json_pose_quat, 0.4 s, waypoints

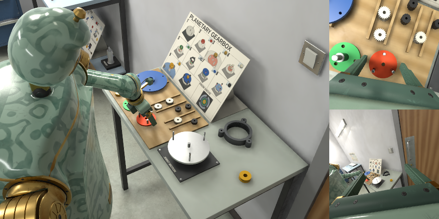R 414 -332 1318, 39 92 -7, 92 -39 -6, 110. L 262 479 829, 30 19 -93, 51 -86 -1, 92. Base. Camera 256 -589 1867, 5 73 -69, 100 -7 0
{"right": {"position": [0.414, -0.332, 1.318], "rotation": [0.394, -0.621, -0.386, -0.557], "gripper": 0.110}, "left": {"position": [0.262, 0.479, 0.829], "rotation": [0.054, -0.948, -0.262, -0.174], "gripper": 0.092}, "base": [0.000, 0.000, 0.000]}

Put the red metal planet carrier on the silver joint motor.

{"left": {"position": [0.261, 0.479, 0.824], "rotation": [0.054, -0.948, -0.262, -0.175]}}
